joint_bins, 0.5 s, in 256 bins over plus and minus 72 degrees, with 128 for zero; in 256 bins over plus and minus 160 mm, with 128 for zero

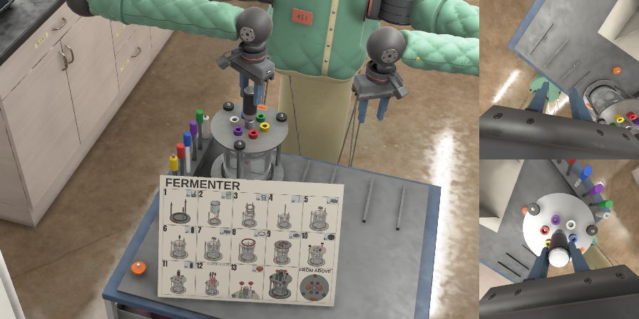R joints 104 43 -87 123 -75 95 113, 603 -97 295, 0 0 -100, -53 -85 0, 37. L joints 101 56 -83 127 104 -99 -80, 589 212 289, 0 0 -100, 46 -89 0, 40. Torso joints 714. Base. Camera 1897 184 1304, -71 -17 -68, -25 97 2

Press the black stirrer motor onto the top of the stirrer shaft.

127 128 128 128 127 127 128 0 128 128 128 128 128 128 128 92 128 128 128 128
